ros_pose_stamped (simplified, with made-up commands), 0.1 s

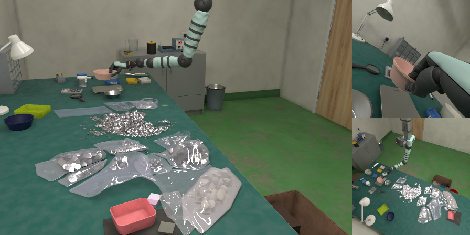R 554 -338 144, 55 -28 -79, 70 -37 61, 0, tips 15 38 124, 21 51 126, 5 52 125, -12 43 56, -28 40 51. Base. Camera 786 1877 661, -29 -89 -36, -95 31 1
pose: {position: {x: 0.5540, y: -0.3380, z: 0.1440}, orientation: {x: 0.809, y: 0.490, z: 0.171, w: 0.276}}
gripper: {position: 0.0000}
thumb: {thumb_x: 0.0148, thumb_y: 0.0380, thumb_z: 0.1240}
index: {index_x: 0.0207, index_y: 0.0507, index_z: 0.1256}
middle: {middle_x: 0.0050, middle_y: 0.0515, middle_z: 0.1251}
ring: {ring_x: -0.0118, ring_y: 0.0427, ring_z: 0.0558}
little: {little_x: -0.0277, little_y: 0.0401, little_z: 0.0507}
base: {forward: 0.0000, left: 0.0000, turn_left: 0.000}

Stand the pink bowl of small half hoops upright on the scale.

pose: {position: {x: 0.5485, y: -0.3688, z: 0.1240}, orientation: {x: 0.814, y: 0.492, z: 0.163, w: 0.260}}
thumb: {thumb_x: 0.0170, thumb_y: 0.0546, thumb_z: 0.1180}
index: {index_x: 0.0197, index_y: 0.0407, index_z: 0.1216}
middle: {middle_x: 0.0050, middle_y: 0.0456, middle_z: 0.1221}
ring: {ring_x: -0.0116, ring_y: 0.0420, ring_z: 0.0565}
little: {little_x: -0.0274, little_y: 0.0398, little_z: 0.0509}
base: {forward: 0.0001, left: 0.0002, turn_left: 0.000}
